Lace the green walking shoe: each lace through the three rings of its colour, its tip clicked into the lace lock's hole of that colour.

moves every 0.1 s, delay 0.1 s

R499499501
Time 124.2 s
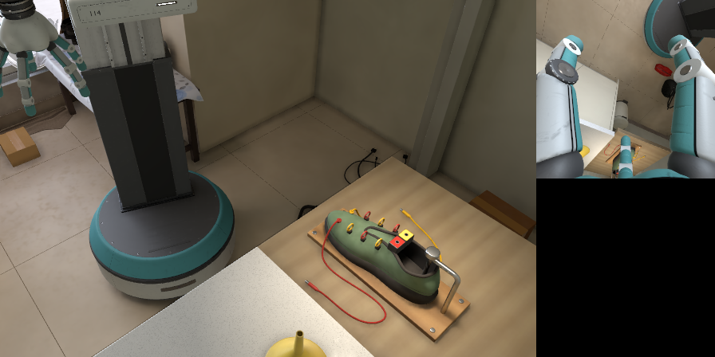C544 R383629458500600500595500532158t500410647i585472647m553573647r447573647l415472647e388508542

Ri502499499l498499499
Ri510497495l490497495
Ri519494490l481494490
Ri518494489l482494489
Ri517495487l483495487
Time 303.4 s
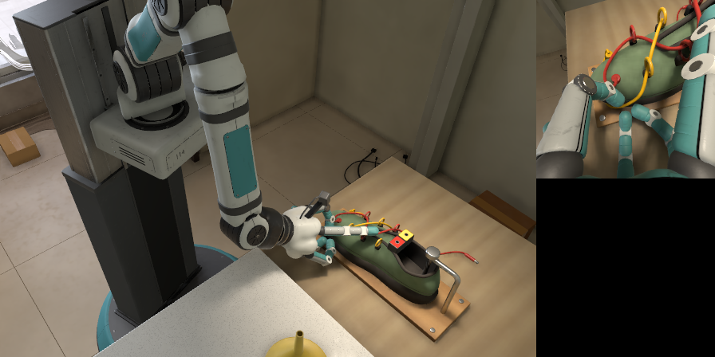C544 R530696412571559539478571433016t500484632i611464631m509513633r490513633l391465633e469561413

hold
hold
R500499501
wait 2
R499500501499499499500i502500498m499499500
R499500501497498498500t500504501m497496500r503497500
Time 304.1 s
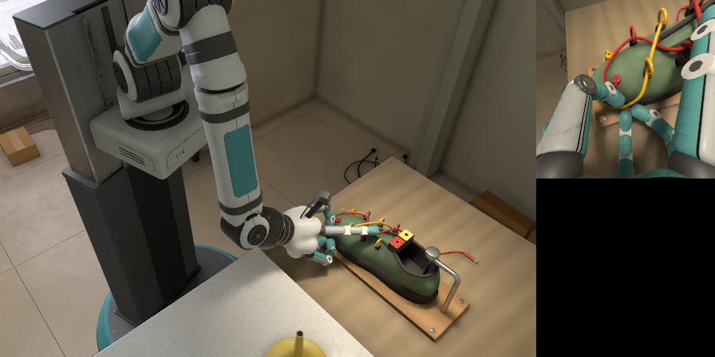C544 R530696412571559539478571433016t500485632i611464631m509513633r490513633l391465633e469561413

R499499500495496497500m497495500r503496500
R499499500494495497500t500505500i502499498m497495499r503496500
R499499500495496497500t500505500m497495500r503496500
R499499500497497498500t500505500m496495501r503496500
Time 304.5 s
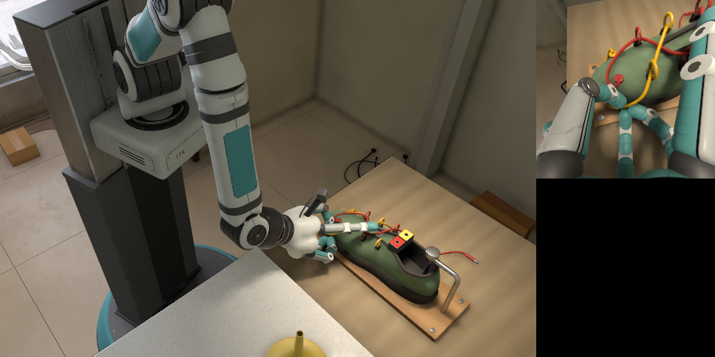C544 R530696412571559539484567427007t500489633i610465632m507509633r493510633l391465633e469561413

Rt500505500m495495502r504495500
Rt500506499m495494500r505494501
Rt500503498m498498498r505494500
Rm498499497r506494498
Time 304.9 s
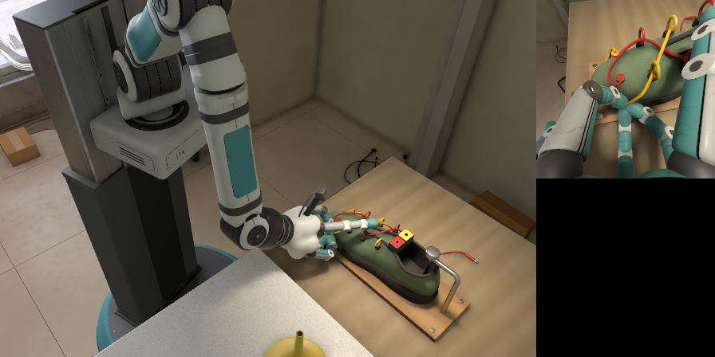C544 R530696412571559539487565425000t500491636i611464631m505505637r494506636l391465633e469561413

Rt500506495m495496496r504497496
Rt500508494i499500501m493494496r505496495l499499499
Rt500507495i497501503m494495496r504497495l501500501
Ri496501503r504497496l502500501
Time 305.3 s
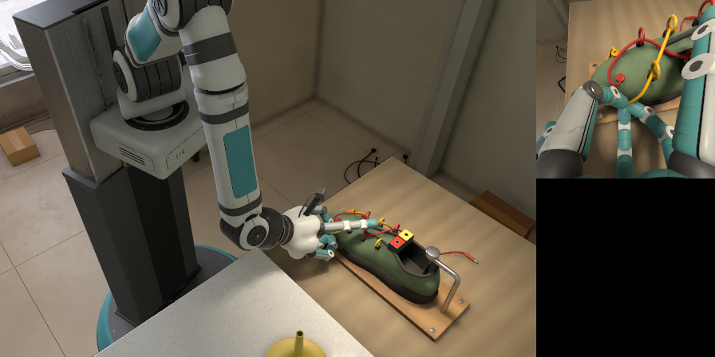C544 R530696412571559539487565425000t500491636i611464631m506505637r495504636l391465633e469562413

hold
Ri498501502l501500501
Ri496502503l504502503
R499499501i496501503
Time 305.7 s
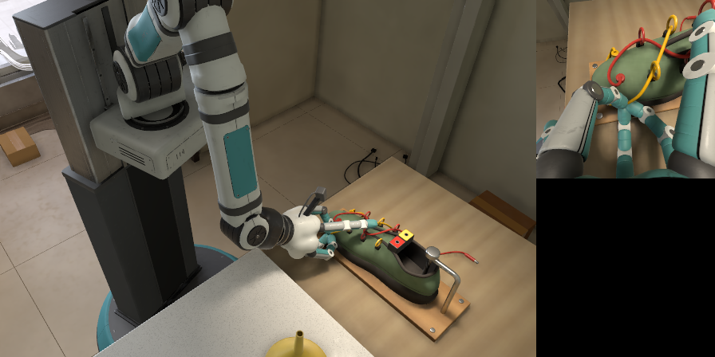C544 R530696412571559539487565425000t500491636i607465634m506505636r495504636l393465634e469561413

R498498501i498500501l502501502
R497497500i498501501l502501501
R494495500i497501502l502500501
R493494501500500501500l501500500
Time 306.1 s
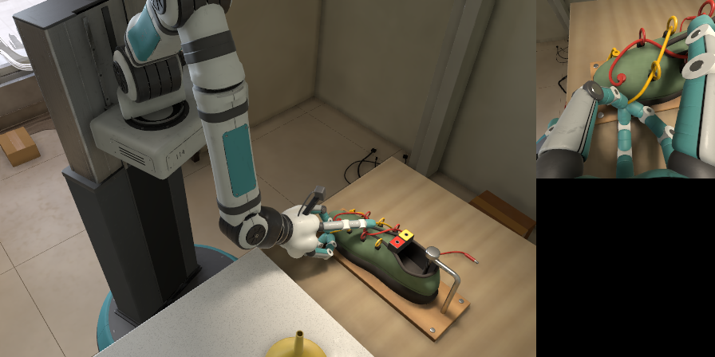C544 R529695412571559539487565425000t500491636i603467637m506505636r495504636l398467638e469561413

R492494504500501506500l501500501
R491495507501503511500i499500501l502501501
R490495510502504514500i498500501
R491495511502504516500i498501501l502501501
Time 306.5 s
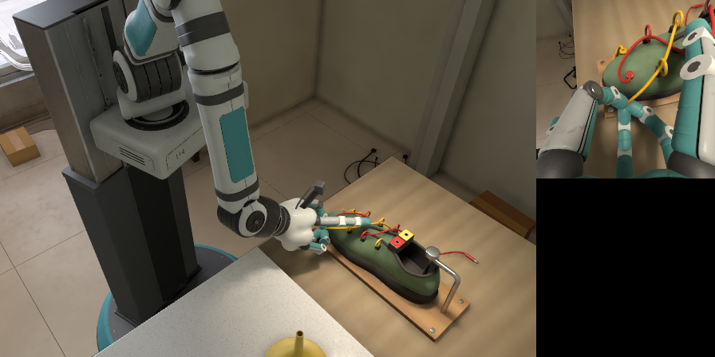C544 R526693414565566538477564427000t500491636i601467639m506505636r495504636l400467639e466557417

R492495512501505517500i498501501m494495496r505497496l501500501
R494494512500506516500t500507494i498501501r505496495l502501502
R496493513498506516500t500508494i497501502m494495495l504501503
R499492513495506516500t500508493i495502503m494494495l505501503
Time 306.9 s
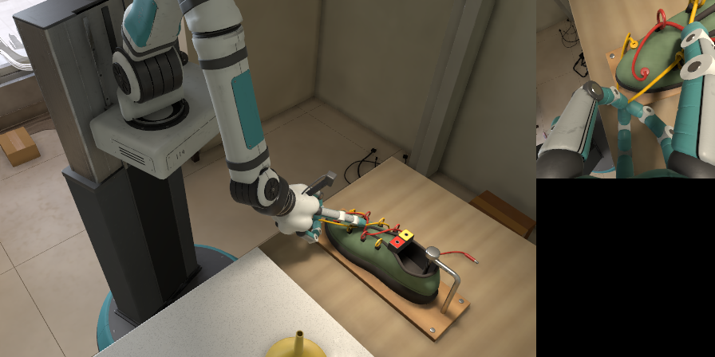C544 R523691419550580534456557430000t500491636i598468640m505504636r494504636l402468640e464549428

R500491513494507515500t500509493i494502503r506495495
R501491513494507515500i494502503l503501501
R502491511494507514500l503501501
R504491509494507513500l503501502
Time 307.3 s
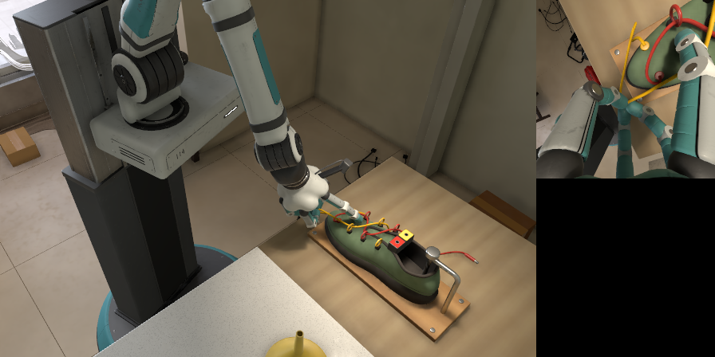C544 R523688425533592522438539431000t500492636i591470644m505504636r494505636l407469643e462543441

R506490508494507512500i498500501l504501502
R507489508494507512500
R508488508494507512500l502501500
R510487508493507512500l501501500
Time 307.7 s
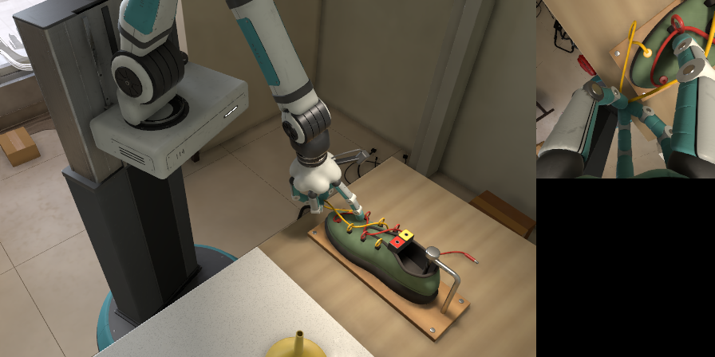C544 R525684428517598511426520436000t500492636i589474645m505504637r494505636l411471645e461541449

R510488507493506512500
R507491506494505510500m493494494r506495494
R504494504496503507500
hold
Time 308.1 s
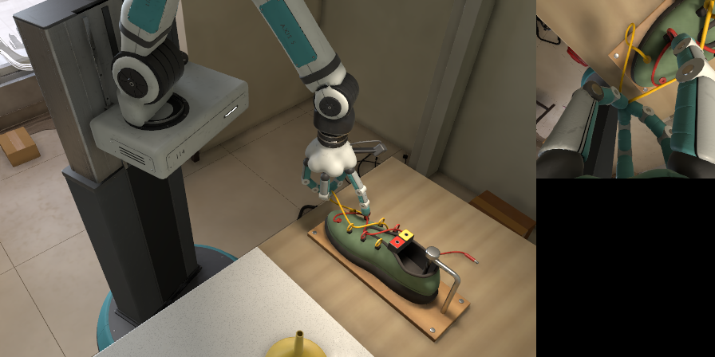C544 R529680431502600501419502442000t500492636i589472645m505504636r494505636l411471645e464541454

hold
hold
hold
hold
hold
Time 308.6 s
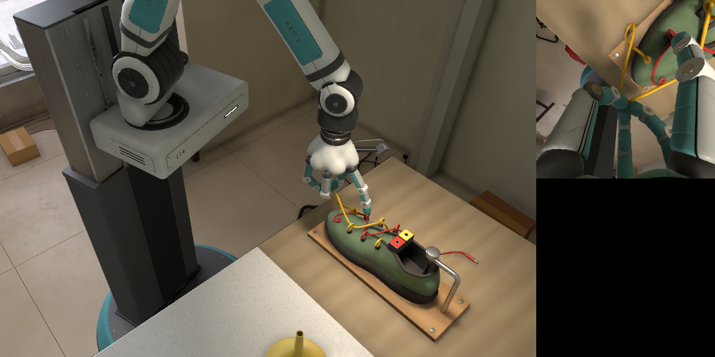C544 R529680431500600500418500442000t500492636i589471645m505504636r494505636l411471645e465542454

R498499499
hold
R498500499
hold
hold
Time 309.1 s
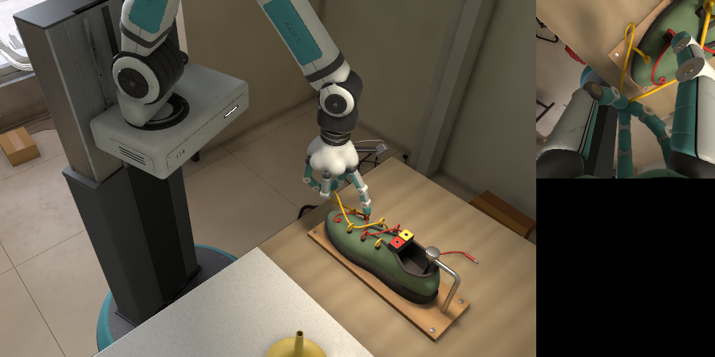C544 R529680430500600500418500442000t500492636i589471645m505504636r494505636l411471645e465542454

hold
hold
hold
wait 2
R500498500499500499500
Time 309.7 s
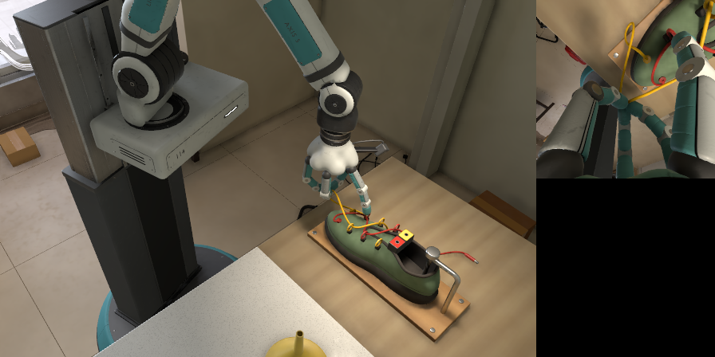C544 R529680430500600500418500442000t500492636i589471645m505504636r494505636l411471645e465542454

R502497501498498498500
R504496502497496497500
R506496502496495497500
R510496502496495497500
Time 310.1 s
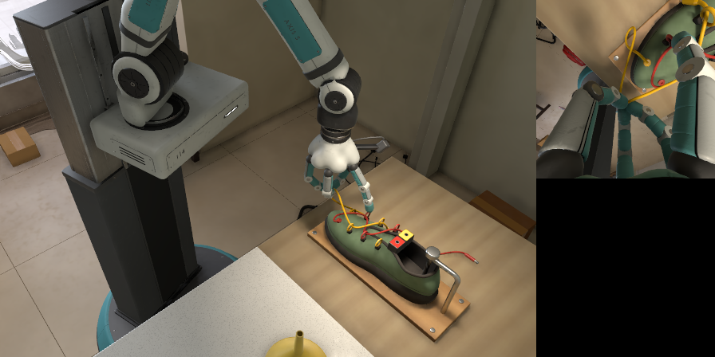C544 R531679431503600497420500440000t500492636i589471645m505504636r494505636l411471645e464541455

R512497502497495498500
R514499500499495499500
R515501499501495500500
R515502499502495501500
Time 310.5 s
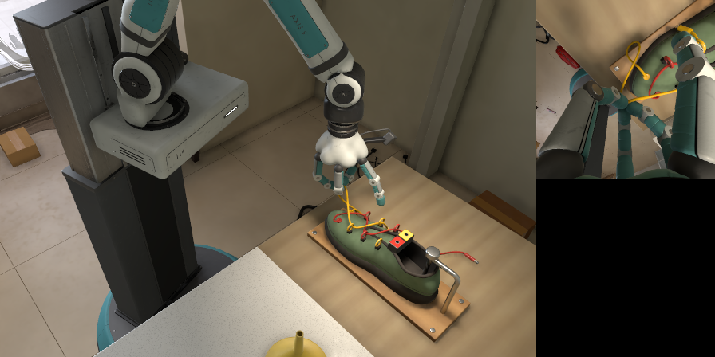C544 R536678432506600493425500434000t500492636i589471645m505504636r494505636l411471645e465542456

R515502499502496502500
R514503498502496502500
R512505497502496501500
R510507497502496501500
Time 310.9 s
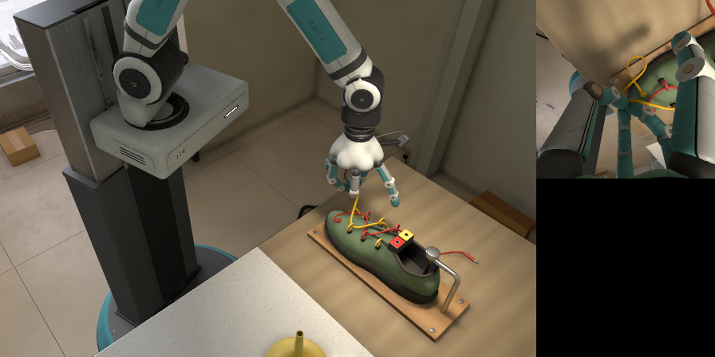C544 R543680431503600496430500429000t500492636i589471645m505504636r494505636l411471645e472545454

R509507496501496501500
R509507496501497501500
R508506496501497501500
R506504497501497501500
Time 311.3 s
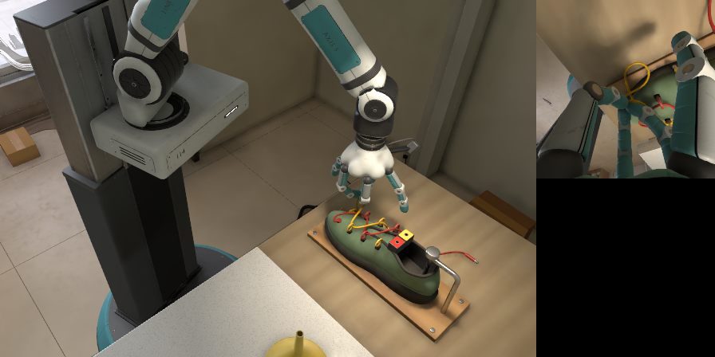C544 R548683430501600499434500425000t500492636i589471645m505504636r494505636l411471645e478548451

R503502498
R500501499
hold
hold
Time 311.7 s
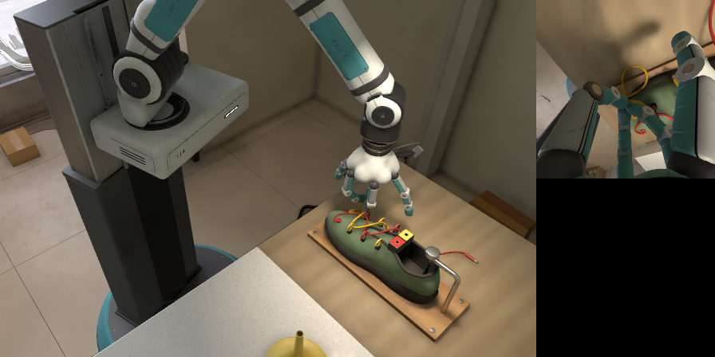C544 R550685429500600500436500423000t500492636i589471645m505504636r494505636l411471645e481550450

hold
hold
hold
Rt500507494i502500499m494495495r505496495l497499499
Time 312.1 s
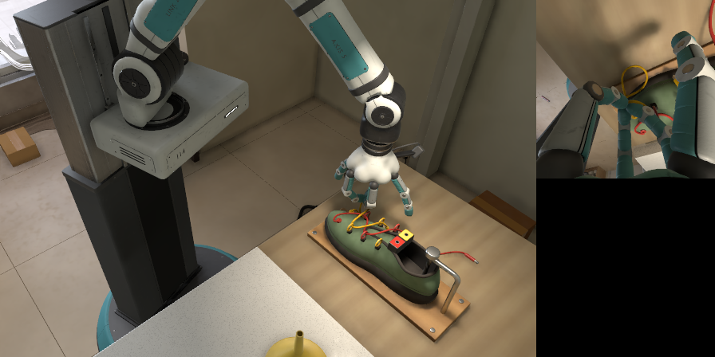C544 R550685429500600500436500423000t500492636i589471645m505504636r494505636l411471645e481550450

Rt500501495i511497494m498501496r502501496l488496494
Rt500495497i517495490m503507498r498506497l484495490
Rt500493498i516495490m504509498r496508498l482494487
Rt500493499i512496491m503508497r496507499l487495490
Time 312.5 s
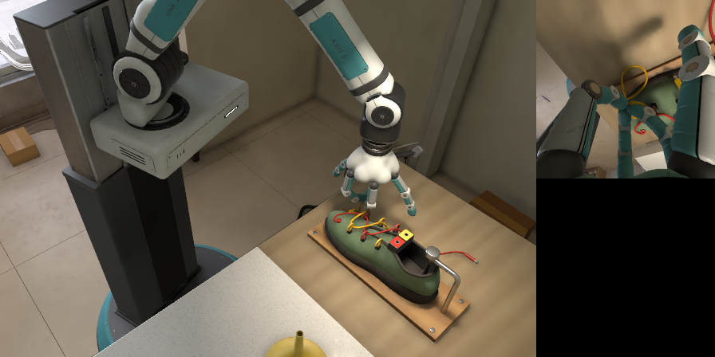C544 R550685429500600500436500423003t500490633i599468640m507507635r494506633l401468640e481550450

Rt500496500i508497493m502504498r498504500l491497493
Rt500499500
Ri503499497
R499498500m502502501
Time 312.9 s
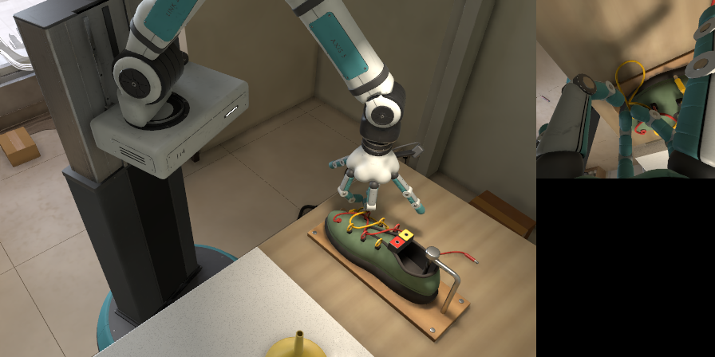C544 R550685429500600500436500423015t500484633i611464631m508512631r491513632l387463629e481550450

R499495500m502502502
R500491500
R500488500500499501500m500500501
R502487500501495501500m499499500
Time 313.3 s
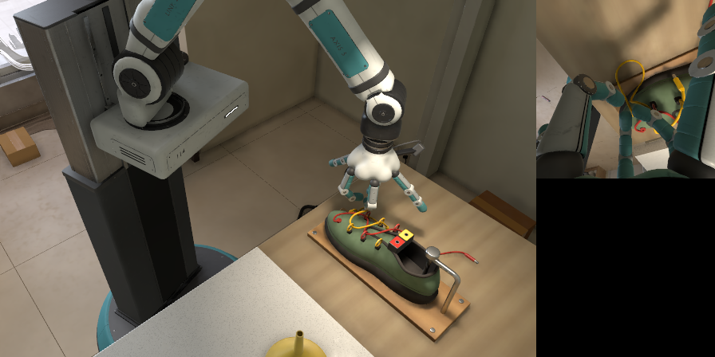C544 R550683429500600500436500423017t500484633i613463629m510514633r491513633l387463629e480549451

R504489498501490502500
R505492496500484504500
R507496494500479505500
R508498494500477505500
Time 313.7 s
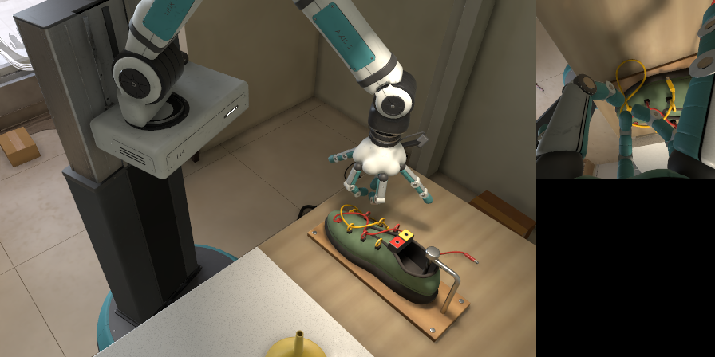C544 R552678428497600500448498415016t500484633i613463629m509513633r491513633l387463629e480550451

R508498493500476505500
R508498494500476506500
R508498494500476506500
R509499493501476506500
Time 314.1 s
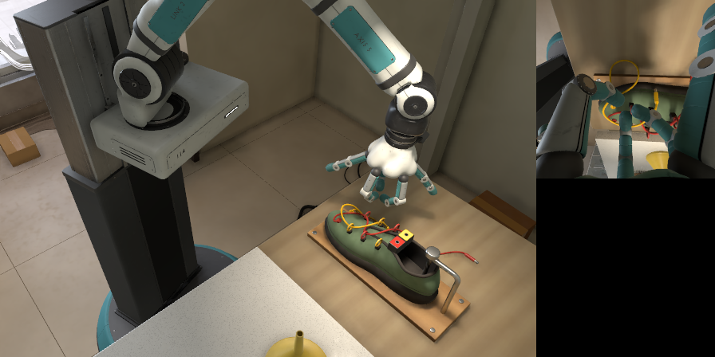C544 R556678425488599498482496402016t500484633i613463629m509513633r491513633l387463629e486553450

R509500493501475506500
R509500493500475507500
R509500493499476507500
R508501493500476506500
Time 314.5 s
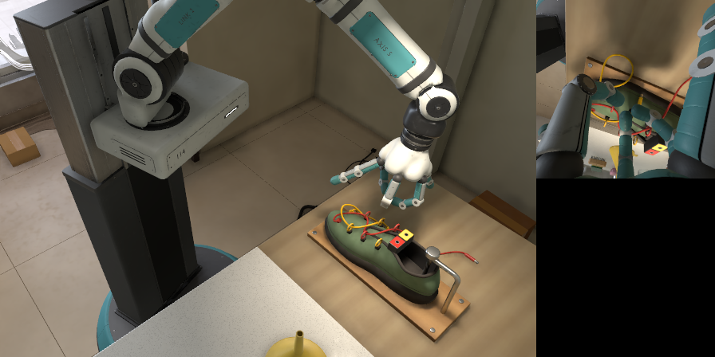C544 R560678422480598493520497402016t500484633i613463629m509513633r491513633l387463629e492558449

R506503492500476506500
R504506490500476506500
R501509489501475506500
R499510488501475506500
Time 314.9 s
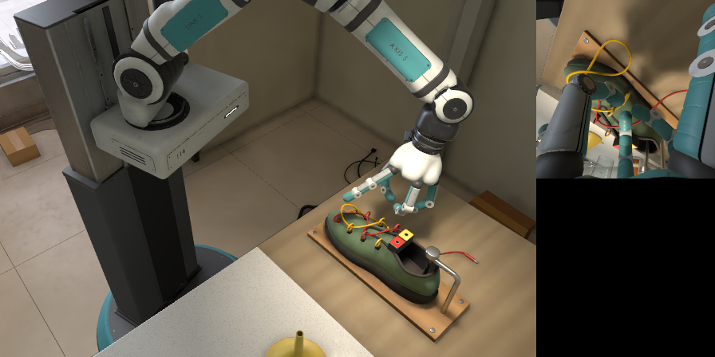C544 R564680418475596485554501416016t500484633i613463629m509513633r491513633l387463629e497563449

R498511488501477505500
R498509490501481504500
R497506493500486503500
R498503496500492501500
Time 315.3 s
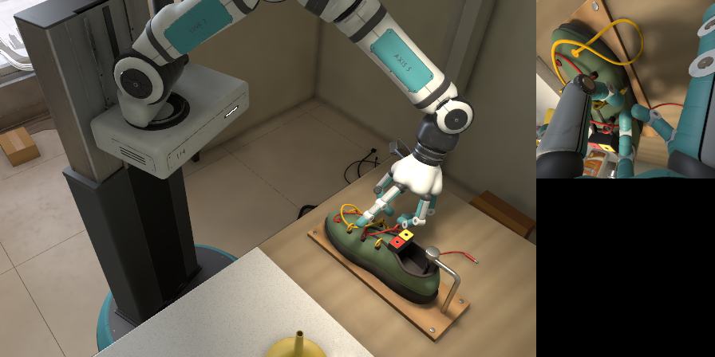C544 R564685413474594478579508439016t500484633i613463629m509513633r491513633l387463629e499566448

R499501498500497500500
hold
hold
R498498500500500500500
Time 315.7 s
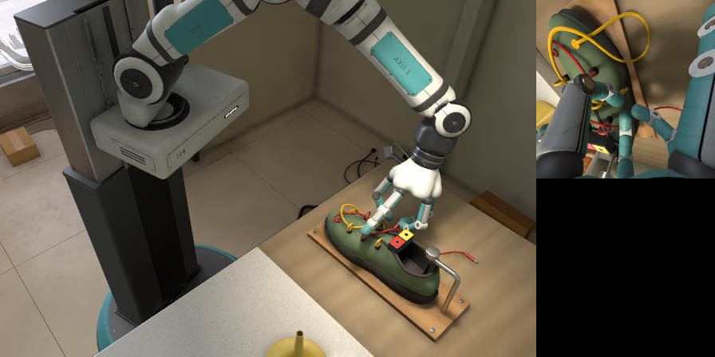C544 R563686412474594476583509445016t500484633i613463629m509513633r491513633l387463629e500567448

R498499500501499501500
R497502500503498503500
R497505499506497505500
R496507498508495507500
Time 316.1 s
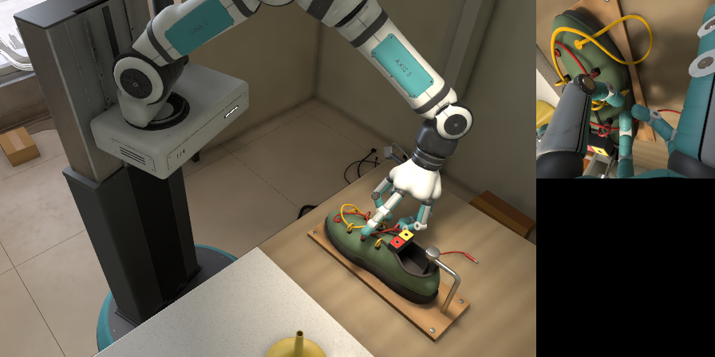C544 R563686412472593478584513447016t500484633i613463629m509513633r491513633l387463629e500567447

R495508498508495507500
R495507499506496505500
R496506499504498503500
R496505499
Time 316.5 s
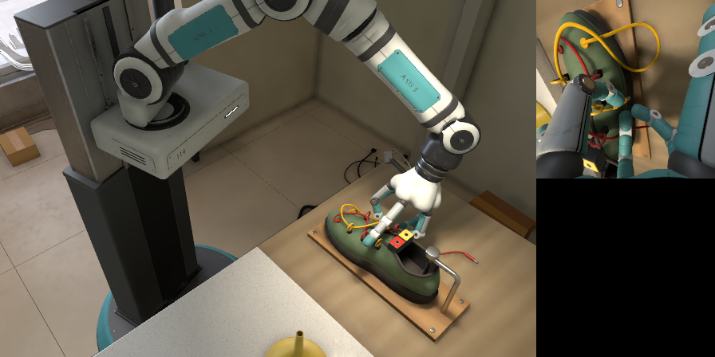C544 R561690412465592486586526455016t500484633i613463629m509513633r491513633l387463629e503572445

R497504499
R497502499
hold
R498501499
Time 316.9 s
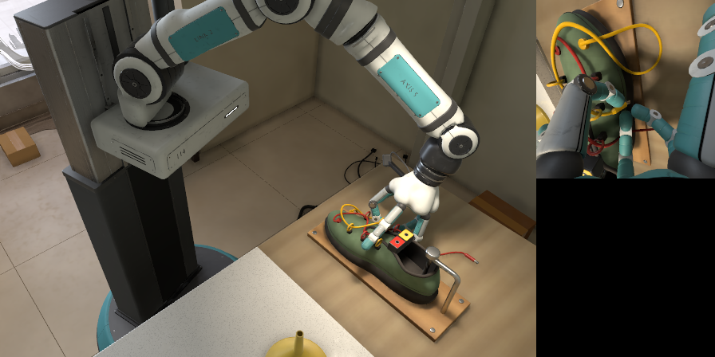C544 R561692412464592486585527455016t500484632i613463629m509513633r491513633l387463629e504573444

hold
R498500499r499500500
Rt500499501
Rt500502501m498497500r501497500
Rt500504501m497496500r502496500
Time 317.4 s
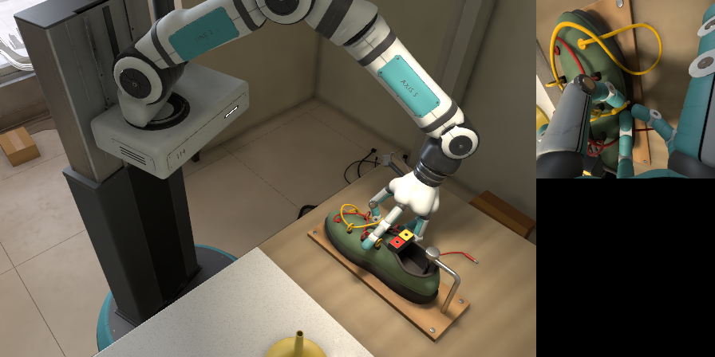C544 R561692412464592486585527455015t500485632i613463629m509513633r491513632l387463629e504574444

Rt500504501m497496500r503496500
Rt500504501m497495500r503496500
Rt500505500m497495499r503496500
Rt500505500m496495500r503495499
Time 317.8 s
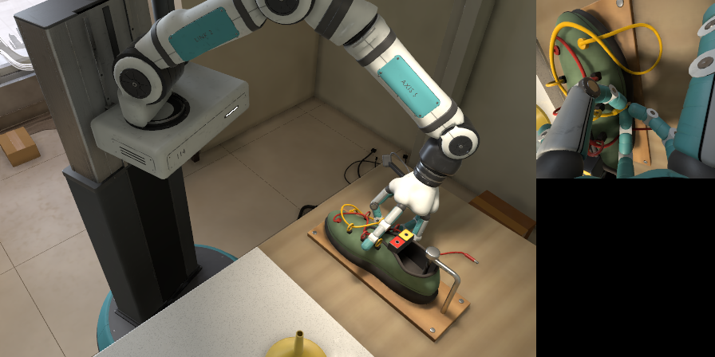C544 R561692412464592486585527455006t500489633i613463629m507509633r493510633l387463629e504574444

Rt500499500m495495501r500499499
Rm494495500
Rt500503498m497498497r503496497
Rt500506497i496501503m496497494r504494496l502501502
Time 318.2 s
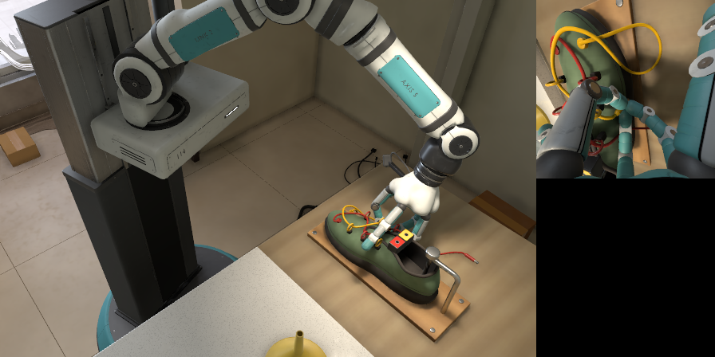C544 R561692412464592486585527455003t500490633i613463629m505504636r493509634l387463629e504574444

R496500499t500507496i494502505m496497493r505494495l504501504
Ri494502505m495496494l506502505
Rt500507495i495502504l506502505
R497500498i495502504m494495494r505492494l504502504
